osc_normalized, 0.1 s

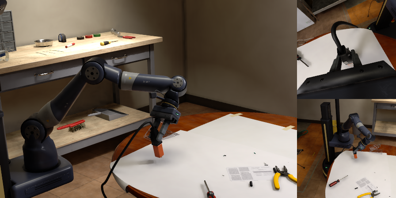R 298 -481 857, -66 -8 -75, -4 100 -7, 31. Camera -827 -1722 1503, 64 72 -28, 74 -67 -4

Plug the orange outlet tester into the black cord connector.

[0.008, -0.026, 0.020, -0.012, -0.133, -0.132, 1.00]
